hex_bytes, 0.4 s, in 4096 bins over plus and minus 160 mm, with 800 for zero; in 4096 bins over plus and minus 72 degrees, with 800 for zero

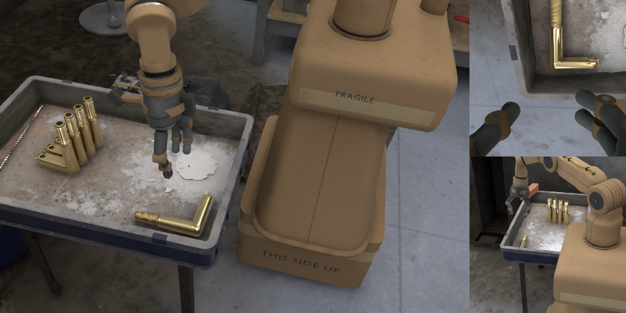R -71 504 494, 10 99 -13, 24 10 96, 46, tips 0 -30 122, 10 29 123, -10 29 123. Camera 703, 3 71 71, 100 -5 0

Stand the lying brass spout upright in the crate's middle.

80980E858800800800911800800800800800800800800800
